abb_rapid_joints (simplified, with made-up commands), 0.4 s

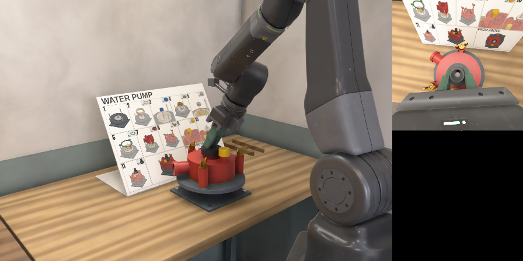R joints 32 25 102 24 27 138, 453 -269 157, 48 -8 -87, -17 -99 0, 30. Torso joints 442. Base. Camera 36 651 484, 43 -86 -28, -89 -46 1
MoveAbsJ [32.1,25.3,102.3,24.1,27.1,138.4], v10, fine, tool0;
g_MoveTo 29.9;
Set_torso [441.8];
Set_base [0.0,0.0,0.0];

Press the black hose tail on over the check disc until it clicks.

MoveAbsJ [31.9,27.1,102.4,24.9,25.9,137.5], v20, fine, tool0;
g_MoveTo 0.0;
Set_torso [440.0];
